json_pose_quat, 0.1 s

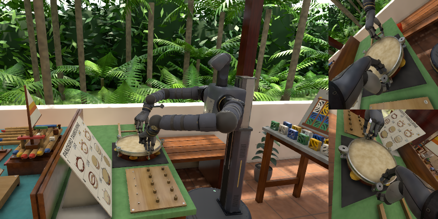R 546 -35 69, 3 4 -100, 61 79 5, 35, tips 15 21 124, 24 71 125, 6 70 125, -10 40 62, -22 40 58. L 532 236 70, 2 -5 -100, -28 96 -5, 33, tips 16 -22 124, 24 -71 125, 6 -71 125, -10 -40 65, -22 -40 58. Base. Camera 652 1300 581, -17 -95 -26, -99 17 4
{"right": {"position": [0.546, -0.035, 0.069], "rotation": [0.007, 0.326, 0.945, 0.026], "gripper": 0.035, "thumb": [0.015, 0.021, 0.124], "index": [0.024, 0.071, 0.125], "middle": [0.006, 0.070, 0.125], "ring": [-0.010, 0.040, 0.062], "little": [-0.022, 0.040, 0.058]}, "left": {"position": [0.532, 0.236, 0.070], "rotation": [0.005, -0.142, 0.989, -0.025], "gripper": 0.033, "thumb": [0.016, -0.022, 0.124], "index": [0.024, -0.071, 0.125], "middle": [0.006, -0.071, 0.125], "ring": [-0.010, -0.040, 0.065], "little": [-0.022, -0.040, 0.058]}, "base": [0.000, 0.000, 0.000]}

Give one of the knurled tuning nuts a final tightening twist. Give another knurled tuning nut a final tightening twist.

{"right": {"position": [0.546, -0.036, 0.070], "rotation": [0.006, 0.297, 0.955, 0.026], "gripper": 0.034, "middle": [0.007, 0.071, 0.125], "ring": [-0.010, 0.040, 0.064], "little": [-0.021, 0.040, 0.060]}, "left": {"position": [0.531, 0.236, 0.070], "rotation": [0.006, -0.173, 0.985, -0.025], "gripper": 0.034, "thumb": [0.016, -0.023, 0.124], "index": [0.023, -0.071, 0.125], "ring": [-0.010, -0.041, 0.065], "little": [-0.021, -0.039, 0.059]}}
